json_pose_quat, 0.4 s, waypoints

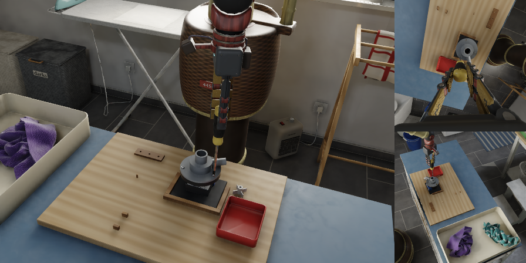R 618 215 287, 0 0 -100, -89 -46 0, 31. Camera 1292 458 759, -74 -33 -59, -44 90 4
{"arm": {"position": [0.618, 0.215, 0.287], "rotation": [0.001, -0.854, 0.520, -0.001], "gripper": 0.031}}

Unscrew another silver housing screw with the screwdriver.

{"arm": {"position": [0.614, 0.209, 0.284], "rotation": [0.001, -0.998, 0.059, 0.003], "gripper": 0.000}}
